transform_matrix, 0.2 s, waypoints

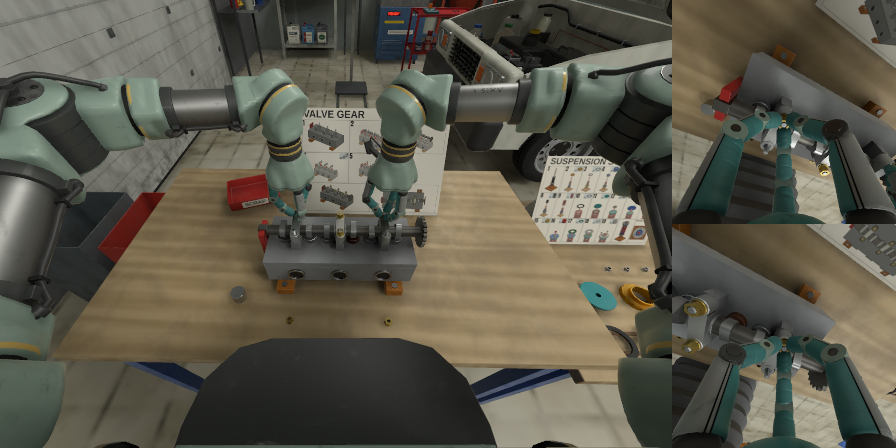R 505 -110 1015, 0 0 -100, -7 -100 0, 7, tips 0 -11 146, 10 6 146, -10 6 146. L 509 89 1015, 0 0 -100, 84 -54 0, 7, tips 0 11 146, 10 -6 146, -10 -6 147. Base. Head 0 48. Camera 107 0 1421, 67 0 -75, 0 -100 0
right matrix: 0.997 -0.071 0.000 0.505 -0.071 -0.997 -0.001 -0.110 0.000 0.001 -1.000 1.015; gripper: 0.007; thumb: 0.000 -0.011 0.146; index: 0.010 0.006 0.146; middle: -0.010 0.006 0.146
left matrix: 0.544 0.839 0.001 0.509 0.839 -0.544 -0.002 0.089 -0.001 0.002 -1.000 1.015; gripper: 0.007; thumb: 0.000 0.011 0.146; index: 0.010 -0.006 0.146; middle: -0.010 -0.006 0.147
base: 0.000 0.000 0.000
head: -0.002 0.836

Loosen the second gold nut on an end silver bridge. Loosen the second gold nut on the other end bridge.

right matrix: 0.878 0.479 -0.001 0.505 0.479 -0.878 -0.001 -0.110 -0.001 0.000 -1.000 1.016; gripper: 0.000; thumb: 0.000 0.006 0.137; index: -0.008 -0.005 0.133; middle: 0.010 -0.005 0.132
left matrix: -0.005 1.000 0.002 0.509 1.000 0.005 0.000 0.089 0.000 0.002 -1.000 1.015; gripper: 0.004; thumb: 0.000 -0.006 0.137; index: -0.010 0.005 0.133; middle: 0.010 0.006 0.132
head: -0.003 0.834
